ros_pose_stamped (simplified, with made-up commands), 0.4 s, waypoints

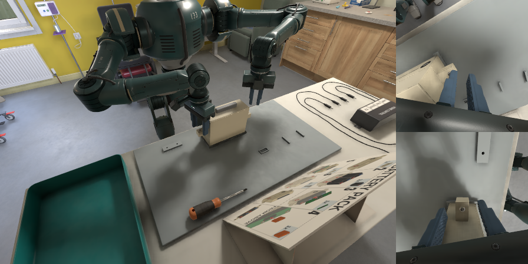R 417 -75 105, 1 0 -100, -97 -23 -1, 52. L 418 175 139, 4 1 -100, 66 75 4, 17. Base. Camera 865 -293 571, -65 30 -70, 45 89 -3
right_pose: {position: {x: 0.4173, y: -0.0751, z: 0.1053}, orientation: {x: -0.783, y: 0.622, z: -0.003, w: 0.004}}
right_gripper: {position: 0.0517}
left_pose: {position: {x: 0.4182, y: 0.1747, z: 0.1385}, orientation: {x: 0.350, y: 0.936, z: 0.013, w: 0.016}}
left_gripper: {position: 0.0171}
base: {forward: 0.0000, left: 0.0000, turn_left: 0.000}

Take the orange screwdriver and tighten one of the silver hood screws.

right_pose: {position: {x: 0.4536, y: -0.0976, z: 0.1198}, orientation: {x: -0.774, y: 0.631, z: 0.025, w: 0.048}}
left_pose: {position: {x: 0.4170, y: 0.2597, z: 0.1780}, orientation: {x: 0.245, y: 0.965, z: 0.046, w: 0.076}}
base: {forward: -0.0001, left: -0.0001, turn_left: 0.000}
